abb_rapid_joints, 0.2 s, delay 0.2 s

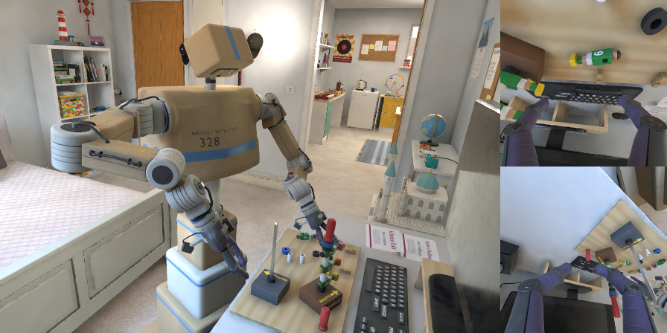R joints 90 55 -98 103 -48 1 -6, 470 -239 981, 33 45 -83, -81 59 0, 36, tips 0 -26 146, 0 26 147. L joints 26 24 -64 101 28 -78 -30, 466 200 844, 63 13 -77, -36 93 -13, 109, tips 0 63 146, 0 -62 146. Torso joints 558. Base. Camera 939 -695 1464, -67 66 -33, 69 72 5
T_ROB_R: MoveAbsJ [89.7,55.0,-97.7,102.9,-47.9,1.4,-6.3], vmax, fine, tool0;
T_ROB_R: g_MoveTo 35.6;
T_ROB_R: Set_thumb [0.0,-26.4,145.8];
T_ROB_R: Set_index [0.0,25.9,146.7];
T_ROB_L: MoveAbsJ [26.1,24.5,-63.9,100.7,28.3,-78.4,-29.9], vmax, fine, tool0;
T_ROB_L: g_MoveTo 109.0;
T_ROB_L: Set_thumb [0.0,63.2,146.1];
T_ROB_L: Set_index [0.0,-62.4,146.4];
Set_torso [558.0];
Set_base [0.0,0.0,0.0];

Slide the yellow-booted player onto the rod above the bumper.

T_ROB_R: MoveAbsJ [89.7,54.9,-97.7,103.0,-47.9,1.1,-6.1], vmax, fine, tool0;
T_ROB_R: Set_thumb [0.0,-26.0,145.9];
T_ROB_R: Set_index [0.0,26.6,146.7];
T_ROB_L: MoveAbsJ [29.9,15.8,-68.5,87.4,31.2,-89.2,-22.9], vmax, fine, tool0;
T_ROB_L: g_MoveTo 109.1;
T_ROB_L: Set_thumb [0.0,62.8,145.8];
T_ROB_L: Set_index [0.0,-62.5,146.7];
Set_base [0.1,0.2,0.0];
